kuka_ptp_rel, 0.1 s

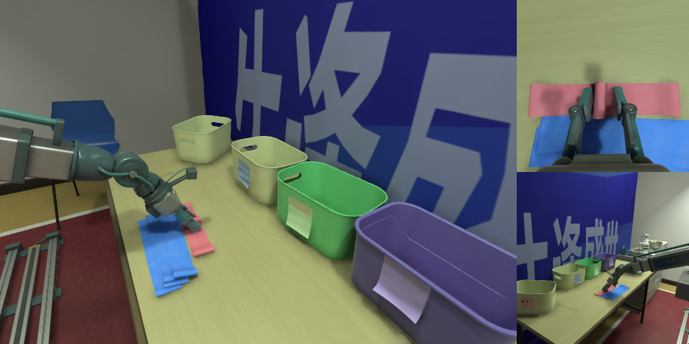R joints -2 66 42 43 -6 -34 11, 673 9 21, 54 -4 -84, -7 -100 0, 31. Torso joints 690. Camera 511 -552 465, 50 74 -46, 84 -55 2

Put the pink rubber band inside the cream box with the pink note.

PTP_REL {A1 -0.10, A2 0.01, A3 0.0, A4 0.0, A5 -0.43, A6 -0.02, A7 0.41}
GRIP(24.5)
